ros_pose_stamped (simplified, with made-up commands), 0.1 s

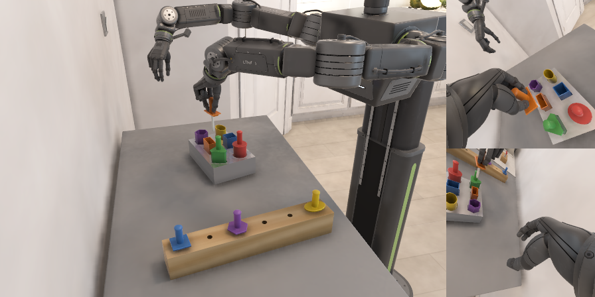R 541 -453 239, 0 0 -100, 70 72 0, 48, tips 13 9 105, 20 70 106, 5 70 105, -8 34 55, -18 33 50. L 502 -140 216, 0 0 -100, -8 100 0, 9, tips 12 -29 104, 20 -51 106, 5 -50 105, -9 -36 47, -18 -35 43. Base. Camera 900 760 610, -38 -79 -47, -89 45 -4
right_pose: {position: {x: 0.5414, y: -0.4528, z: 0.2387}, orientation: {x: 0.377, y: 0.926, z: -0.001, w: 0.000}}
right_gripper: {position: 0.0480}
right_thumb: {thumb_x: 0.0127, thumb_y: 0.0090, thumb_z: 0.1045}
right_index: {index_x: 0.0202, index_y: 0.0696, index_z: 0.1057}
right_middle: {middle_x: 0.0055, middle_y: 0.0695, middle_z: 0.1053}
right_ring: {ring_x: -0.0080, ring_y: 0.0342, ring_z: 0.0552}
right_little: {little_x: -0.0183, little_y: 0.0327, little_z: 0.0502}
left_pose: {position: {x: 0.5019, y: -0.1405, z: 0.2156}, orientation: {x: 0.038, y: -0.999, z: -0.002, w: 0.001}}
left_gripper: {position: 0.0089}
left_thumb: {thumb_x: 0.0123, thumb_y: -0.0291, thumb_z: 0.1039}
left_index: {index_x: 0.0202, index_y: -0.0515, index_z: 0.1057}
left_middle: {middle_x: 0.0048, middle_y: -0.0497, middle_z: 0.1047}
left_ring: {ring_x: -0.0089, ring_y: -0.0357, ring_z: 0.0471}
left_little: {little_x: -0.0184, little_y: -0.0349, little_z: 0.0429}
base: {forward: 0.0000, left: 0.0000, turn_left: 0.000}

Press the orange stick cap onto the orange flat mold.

right_pose: {position: {x: 0.5414, y: -0.4528, z: 0.2387}, orientation: {x: 0.376, y: 0.927, z: -0.001, w: 0.000}}
right_gripper: {position: 0.0483}
right_thumb: {thumb_x: 0.0128, thumb_y: 0.0084, thumb_z: 0.1045}
right_index: {index_x: 0.0202, index_y: 0.0698, index_z: 0.1057}
right_middle: {middle_x: 0.0054, middle_y: 0.0693, middle_z: 0.1053}
right_ring: {ring_x: -0.0080, ring_y: 0.0342, ring_z: 0.0548}
right_little: {little_x: -0.0182, little_y: 0.0327, little_z: 0.0503}
left_pose: {position: {x: 0.5045, y: -0.1665, z: 0.1843}, orientation: {x: -0.009, y: -1.000, z: 0.000, w: -0.002}}
left_gripper: {position: 0.0000}
left_thumb: {thumb_x: 0.0136, thumb_y: -0.0391, thumb_z: 0.1008}
left_index: {index_x: 0.0188, index_y: -0.0447, index_z: 0.1029}
left_middle: {middle_x: 0.0049, middle_y: -0.0460, middle_z: 0.1034}
left_ring: {ring_x: -0.0086, ring_y: -0.0355, ring_z: 0.0473}
left_little: {little_x: -0.0180, little_y: -0.0345, little_z: 0.0432}
base: {forward: -0.0002, left: 0.0002, turn_left: 0.000}
